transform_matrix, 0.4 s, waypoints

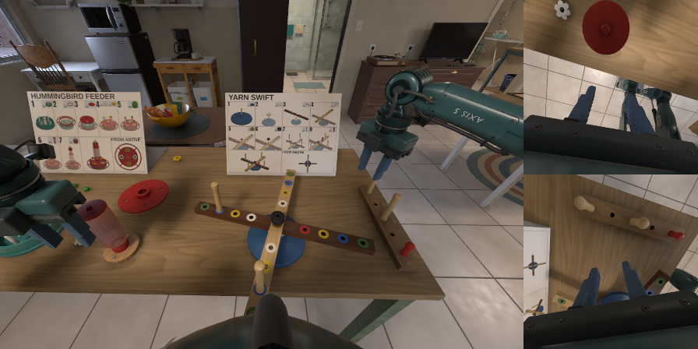R 528 -264 1033, 0 0 -100, -86 -51 0, 36. L 296 351 1042, 0 0 -100, 10 -100 0, 48. Base. Camera 114 3 1354, 77 3 -64, 4 -100 0
right matrix: 0.508 -0.862 0.004 0.528 -0.862 -0.508 -0.001 -0.264 0.002 -0.003 -1.000 1.033; gripper: 0.036
left matrix: 0.995 0.096 0.002 0.296 0.096 -0.995 0.003 0.351 0.002 -0.003 -1.000 1.042; gripper: 0.048
base: 0.000 0.000 0.000

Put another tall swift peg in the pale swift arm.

right matrix: 0.508 -0.861 0.011 0.603 -0.861 -0.508 0.001 -0.342 0.005 -0.010 -1.000 1.003
left matrix: 0.995 0.096 0.001 0.296 0.096 -0.995 0.004 0.351 0.001 -0.003 -1.000 1.042
